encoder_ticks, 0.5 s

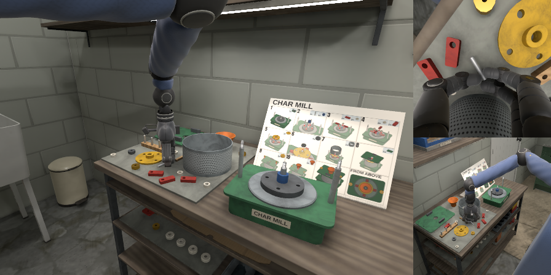R joints 94 23 -112 97 -69 0 107, 764 -52 24, 1 0 -100, 55 83 1, 0, tips 0 -12 159, 15 10 160, -15 7 159. Torso joints 731. Base. Camera 351 -758 433, 61 71 -35, 76 -65 1
3114,2307,773,3148,1264,2048,3265,0,0,-12,159,15,10,160,-15,7,159,731,0,0,2048

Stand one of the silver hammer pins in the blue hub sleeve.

3123,2306,770,3150,1265,2056,3268,0,0,-11,158,15,9,160,-15,7,160,734,0,0,2048
